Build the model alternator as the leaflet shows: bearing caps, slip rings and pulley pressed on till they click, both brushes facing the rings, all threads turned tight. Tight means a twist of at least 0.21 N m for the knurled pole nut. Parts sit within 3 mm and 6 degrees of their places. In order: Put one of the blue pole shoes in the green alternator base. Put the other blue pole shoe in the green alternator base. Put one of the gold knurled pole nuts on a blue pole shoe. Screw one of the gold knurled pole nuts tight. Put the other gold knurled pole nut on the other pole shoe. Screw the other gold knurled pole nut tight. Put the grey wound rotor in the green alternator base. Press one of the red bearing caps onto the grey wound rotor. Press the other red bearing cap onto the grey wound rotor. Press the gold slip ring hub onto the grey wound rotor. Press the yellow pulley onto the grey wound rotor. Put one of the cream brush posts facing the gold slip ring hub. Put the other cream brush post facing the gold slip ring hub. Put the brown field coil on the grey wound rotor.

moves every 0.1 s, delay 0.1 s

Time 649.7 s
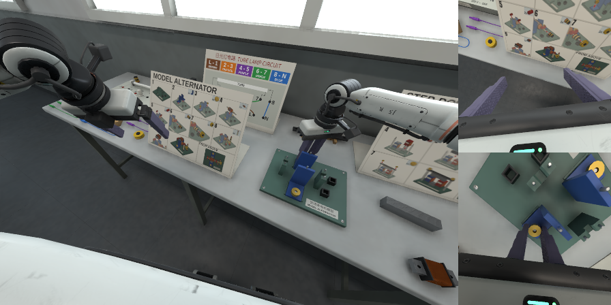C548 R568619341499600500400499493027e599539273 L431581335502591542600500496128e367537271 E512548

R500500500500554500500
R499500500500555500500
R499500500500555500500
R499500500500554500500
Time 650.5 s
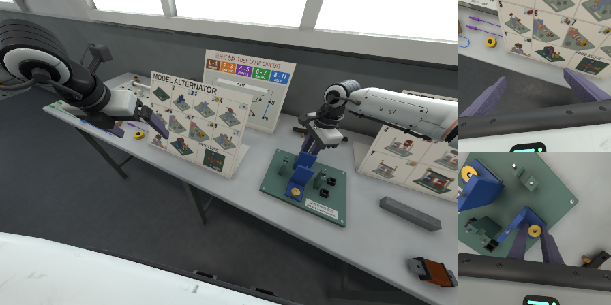C548 R569620341499600500498500600027e598538274 L431581335502591542600500496128e367537271 E512548

R499500501500554500500
R499500501501555500500
R499500501501555500500
R499500502500555500500
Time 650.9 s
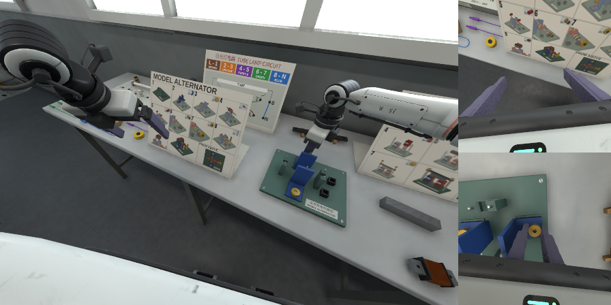C548 R568620341500600500572500569027e598537274 L431582335502591542600500496128e367538271 E512548

R499500502500555500500e498497501
R499500502501554500500
R500500502501554500500
R500500502501555500500
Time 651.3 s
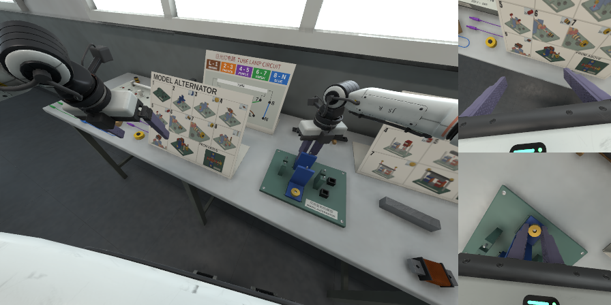C548 R568620341499600499600500494027e598537274 L431582335502591542600500496128e367538271 E512548

R500500502501555500500e499495501
R500500502500555500500
R500500502500555500500
R501500502500554500500
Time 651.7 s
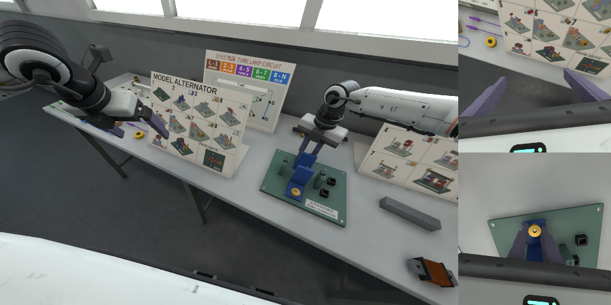C548 R568620341499600499564500423027e598535274 L431582335502591542600500496128e367538271 E512548

R501500501500554499500
R501500501500555499500
R501500501500555500500
R501500501500555500500e497494502
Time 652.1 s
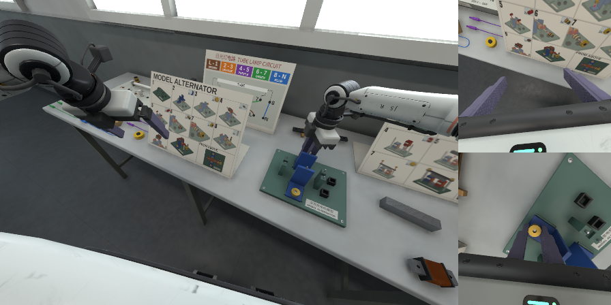C548 R568620341499600500487500401027e597534274 L431582335502591542600500496128e367537271 E512548

R501500501500553500500
R501500501500536500500
R501500500500515500500
hold
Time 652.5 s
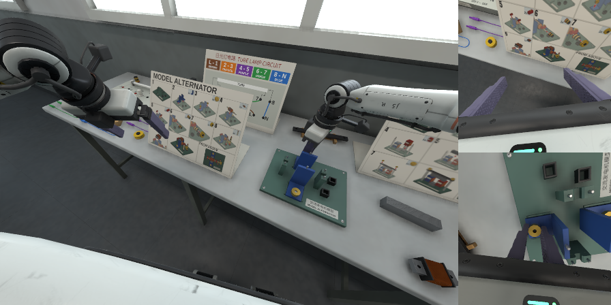C548 R568620341499600500425499433027e597531274 L431581335502591542600500496128e367537271 E512548

hold
R501500500500500500510
R500500500500500500509
hold
hold
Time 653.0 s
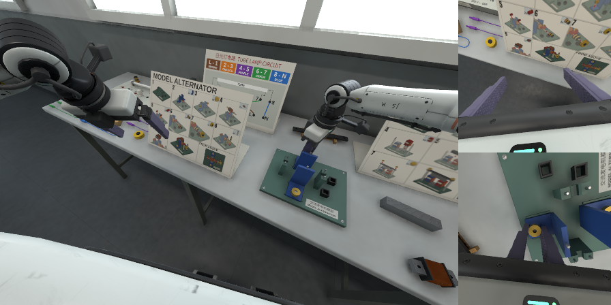C548 R568620341499600500423500436028e597531274 L431581335502591542600500496128e367537271 E512548

R500500500500498500500
R500500500500481500500
R500501500500460500500
R500501500500448500500
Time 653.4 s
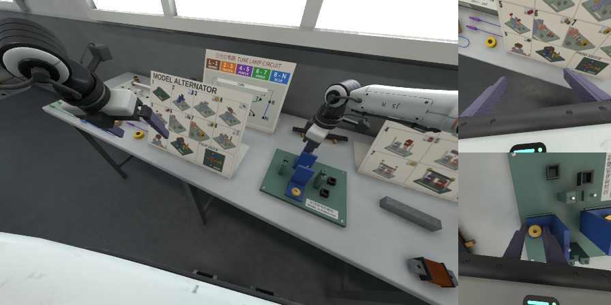C548 R568620341499600500438500422036e597532274 L431581335502591542600500496128e367537271 E512548

R500500500500446500500
R500499500500446499500
R500500500500445500500
R499500500500445500500
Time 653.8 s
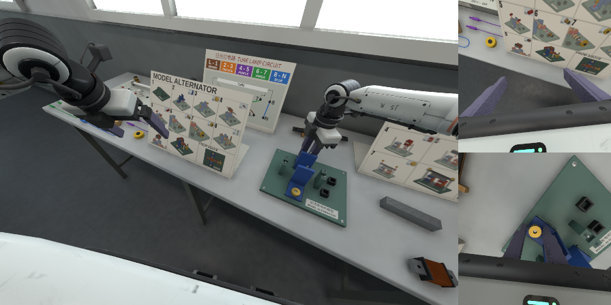C548 R568620341499600500514500401036e597534274 L431581335502591542600500496128e367537271 E512548

R500500500501445500500
R500500500501445500500
R500501500500446500500e499500501
R500500500500446500500
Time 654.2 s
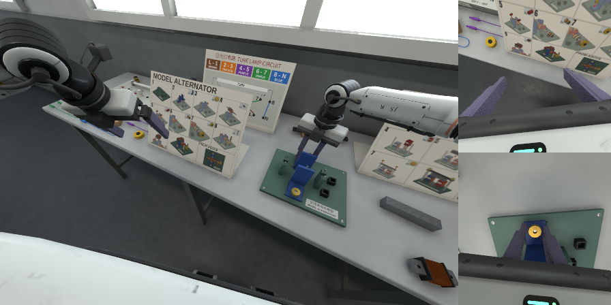C548 R568620341499600500582501443036e598535274 L431581335502591542600500496128e367537271 E512548

R500500500500445500500
R500501500500445500500
R500500500500446500500
R500499500500446500500
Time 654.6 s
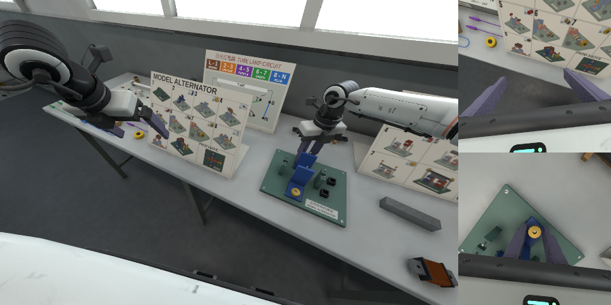C548 R568620341499600500598501522036e598536274 L431582335502591541600500496128e367537270 E512548

R500500500501445500500
R500500500501445500500
R500500500500446500500
R500500500499446500500
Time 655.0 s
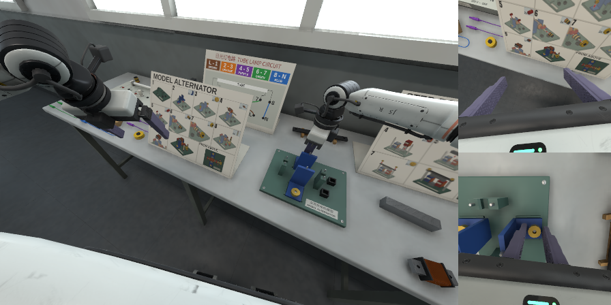C548 R568620341500600500550500586036e598538274 L431582335502591542600500496128e367538271 E512548

R500500500500446500500
R500500500500445500500e499500500
R500500500500445500500
R500500500500446500500
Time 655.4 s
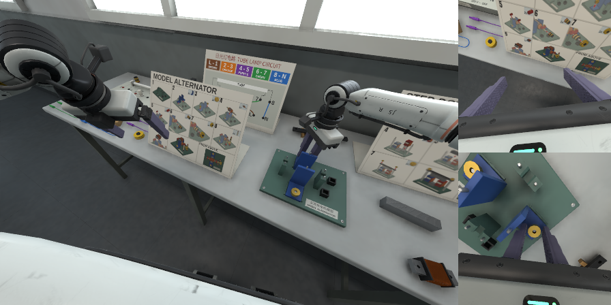C548 R568620341499600500471500596036e598538274 L431581335502591542600500496128e367537271 E512548

R501500500500446500500
R500500500500445500500
R500500500500445500500
R500500500500445500500
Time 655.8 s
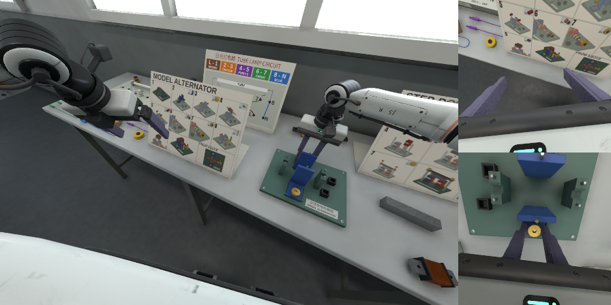C548 R568620341499600500410499544036e599539273 L431581335502591542600500496128e367537271 E512548

R500500500500447500500
R500500500500464500500e500497500
R500500500500486500500
hold
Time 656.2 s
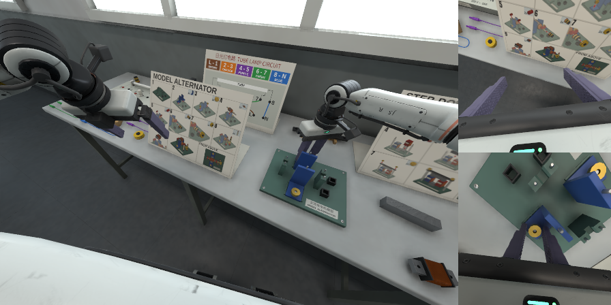C548 R568620341499600500402499483036e599539273 L431581335502591542600500496128e367537271 E512548

hold
R500500500500500500488
hold
hold
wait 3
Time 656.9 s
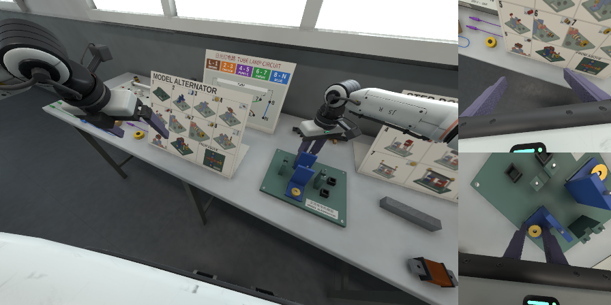C548 R568620341499600500402499482030e598539274 L431581335502591542600500496128e367537271 E512548

R500500500500502500500
R500500500500519500500
R500501500500540500495
R500501500500551500500
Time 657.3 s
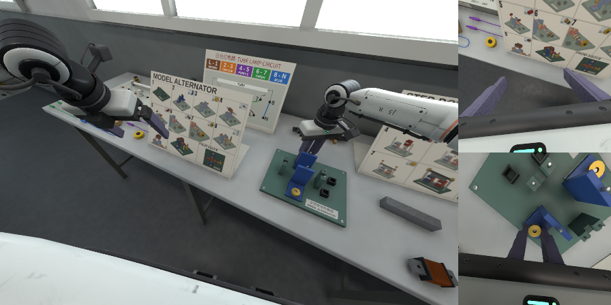C548 R568620341499600500401499487027e599539274 L431581335502591542600500496128e367537271 E512548

R500501500500554500500
R500501500500555500500
R499501500500555500500
R499501500499554500500
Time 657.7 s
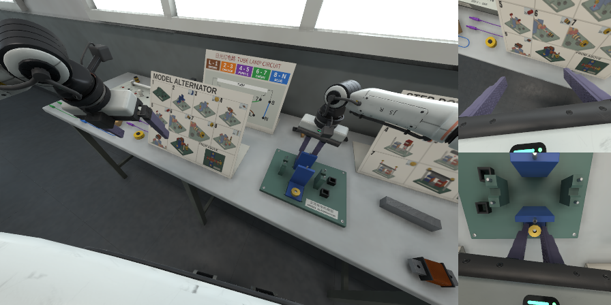C548 R568620341499600500419499559027e599539273 L431581335502591542600500496128e367537271 E512548

R499501500499554500500e498497502
R499501500500555500500
R499501501500555500500
R499501501500555500500
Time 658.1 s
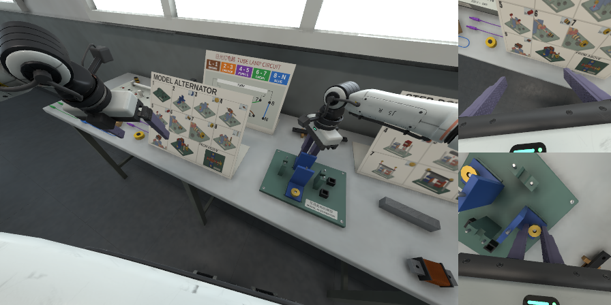C548 R568621341499600500498500600027e598539274 L431582335502591542600500496128e367538271 E512548

R499501501500554500500
R499501501500554500500e499496501 Le501500500
R499501501500555500500
R499501502500555500500
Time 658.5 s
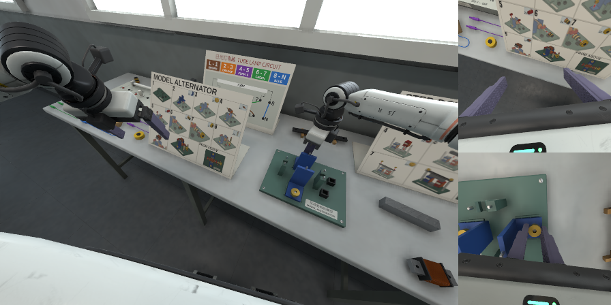C548 R568621341500600500572500570027e598538274 L431582335502591542600500496128e367538271 E512548

R499501502500554500500
R499501502501554500500
R500501502501555500500
R500501502501555500500e500495499
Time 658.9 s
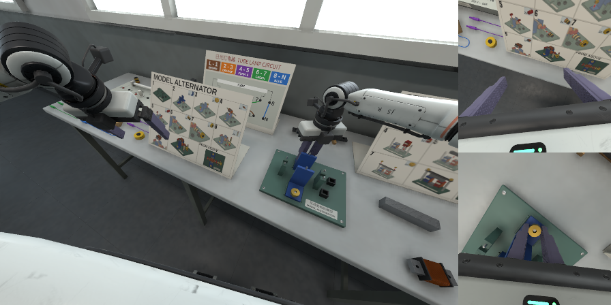C548 R568621341500600499600500505027e598537274 L431582335502591542600500496128e367538271 E512548

R500501502500555500500
R500501502500555500500
R500501502500555500500
R500501502500554500500
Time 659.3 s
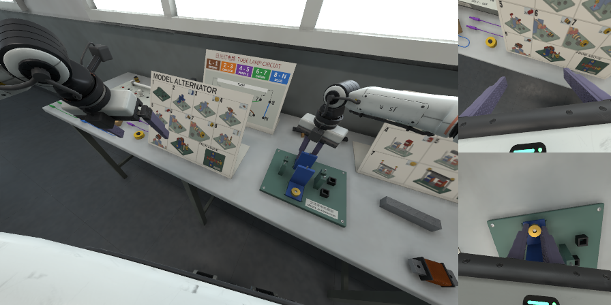C548 R568620341499600499564500423027e597535274 L431581335502591542600500496128e367538271 E512548

R501501501500554500500
R501501501500555500500
R501501501500555500500e498493501
R501501501500555500500
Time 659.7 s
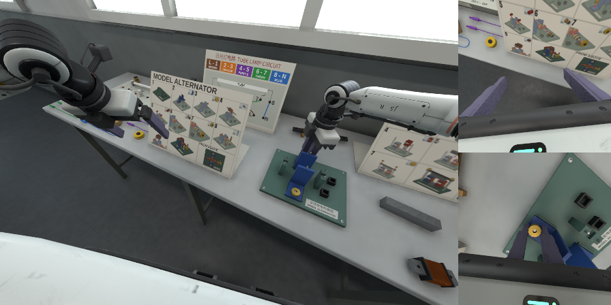C548 R568620341499600500487500401027e597534274 L431581335502591542600500496128e367538271 E512548

R501501501500553500500
R501501501500536500500
R500501500500515500500
hold
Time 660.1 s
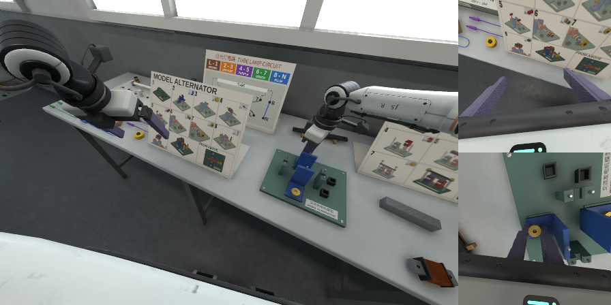C548 R568620341499600500425499433027e597532274 L431582335502591542600500496128e367538271 E512548

hold
R500501500500499500510
R500501500500499500509
hold
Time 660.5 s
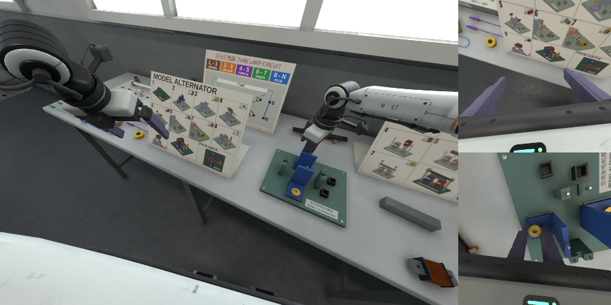C548 R568620341499600500424499435027e597532274 L431582335502591542600500496128e367538271 E512548

hold
R500500501500499500500
R500499501500482500500
R500499500500461500500
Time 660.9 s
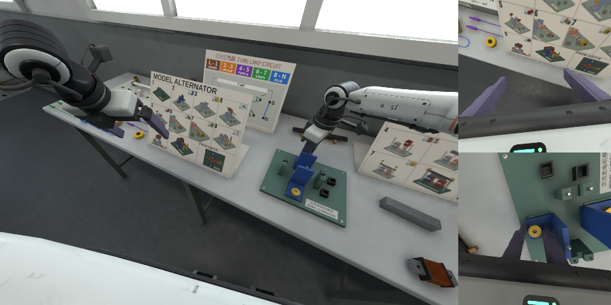C548 R568620341499600500426499432037e597532274 L431582335502591541600500496128e367538271 E512548

R501500499500450499500
R500500500500447500500
R500500500500446500500
R500501500500446500500
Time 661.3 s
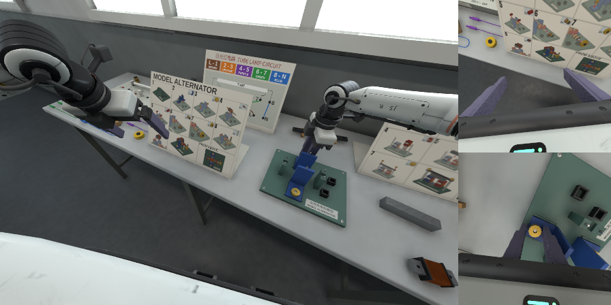C548 R568620341499600500482500402036e597534274 L431582335502591542600500496128e367538271 E512548

R500500500501446500500
R500500500501447500500
R500500500500447500500
R500500500500447500500
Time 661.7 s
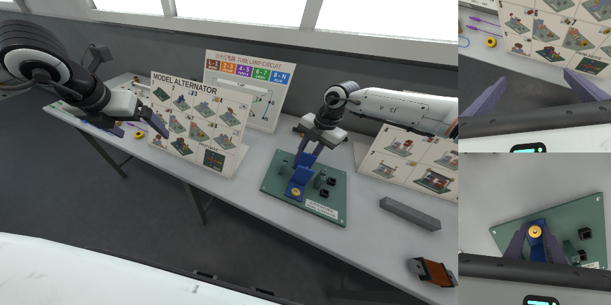C548 R568620341499600500566501425036e598535274 L431582335502591542600500496128e367538271 E512548

R500500500500447500500
R500500500500446500500
R500500500501446500500e500499501
R500500500501447500500
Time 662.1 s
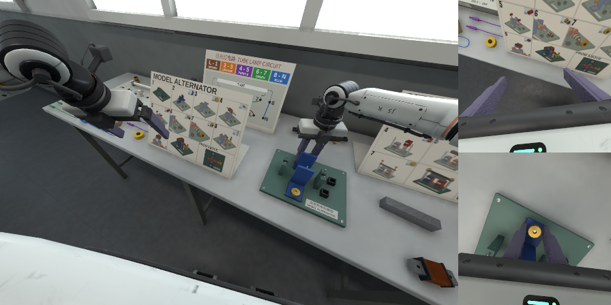C548 R568620341499600499599501486036e598537274 L431582335502591542600500496128e367538271 E512548

R500500500500447500500
R500500500500447500500
R500500501500447500500
R500500500500446500500
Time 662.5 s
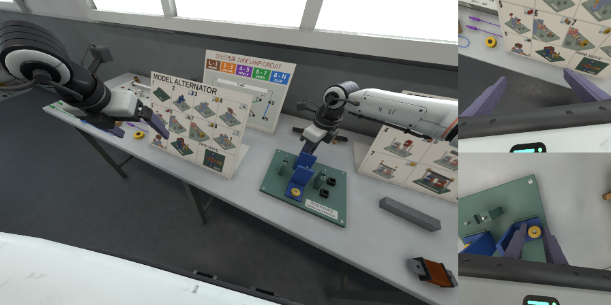C549 R568620341499600500572500569036e598537274 L431582335502591541600500496128e367538270 E512548

R500501500500446500500
R500500500500447500500
R500500500500447500500
R500500500500447500500
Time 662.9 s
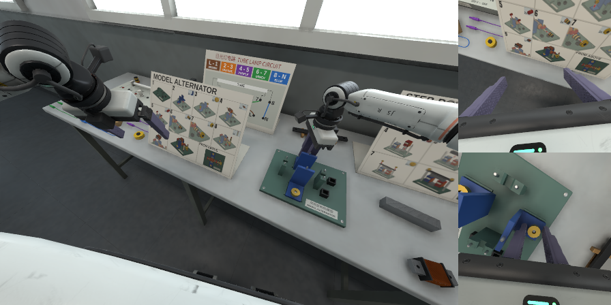C548 R568621341499600500500500600036e598539274 L431582335502591541600500496128e367538270 E512548

R500500500500447500500
R500500500500446500500
R500500500500446500500
R500500500500448500500e500498500
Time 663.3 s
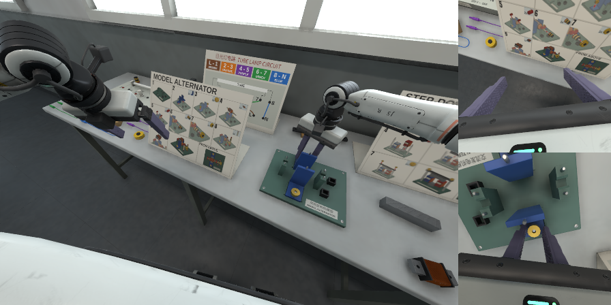C548 R568621341499600500428500569036e598540274 L431582335502591542600500496128e367538270 E512548

R500500500500465500500
R500500500500486500500
hold
hold
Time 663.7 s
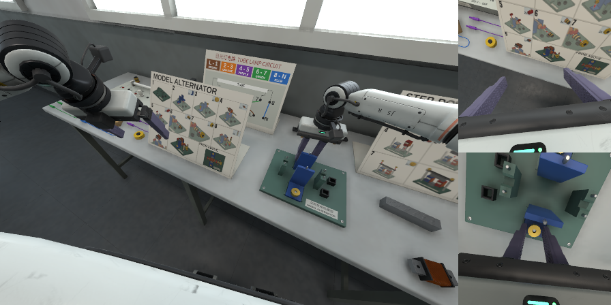C548 R568621341499600500406499534036e598539274 L431582335502591542600500496128e367538271 E512548

R500500500500500500464
hold
hold
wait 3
R499500500500508500500
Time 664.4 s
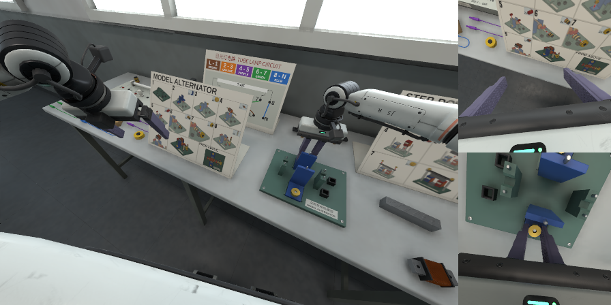C548 R568621341499600500406499533026e598539274 L431582335502591542600500496128e367538271 E512548

R499500500500528500500
R499500500500544500500
R499500500500550500500
R499500500500551500500
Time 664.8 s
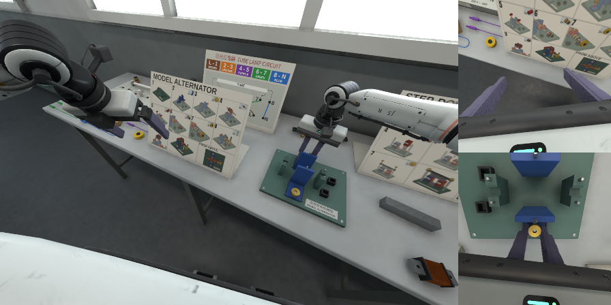C548 R568621341499600500424500565026e598539274 L431582335502591542600500496128e367538271 E512548

R499500500500551500500
R499500500500551500500
R499500501500551500500e498496501 Le500501500
R499500501500551500500
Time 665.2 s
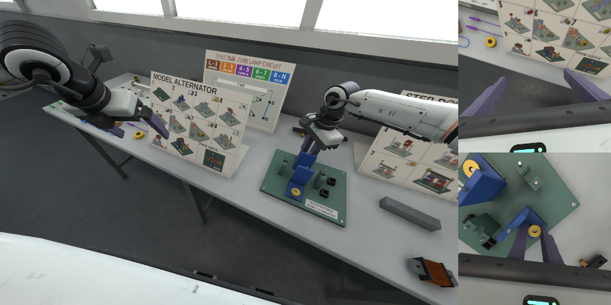C548 R569621341499600500491500600026e599539273 L431582335502591542600500496128e367538271 E512548

R499500501500551500500
R499500501500551500500
R499500501500551501500
R499500502500551501500
